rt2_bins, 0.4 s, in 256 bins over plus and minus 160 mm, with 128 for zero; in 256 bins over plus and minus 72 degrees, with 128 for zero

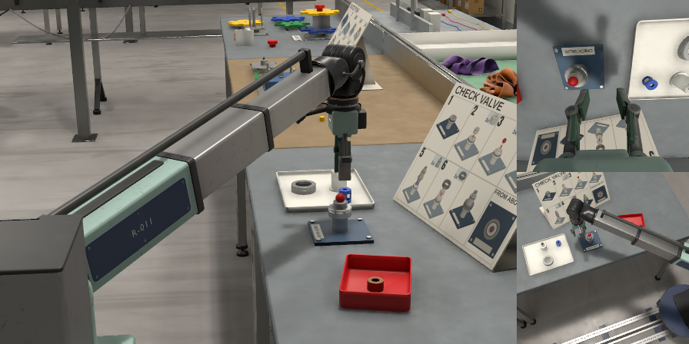R 686 -525 121, 0 0 -100, 100 1 0, 46. Base. Camera -1020 -263 673, 95 -5 -31, -6 -100 -2

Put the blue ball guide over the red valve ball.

0 190 116 102 128 128 128 134 128 128 128
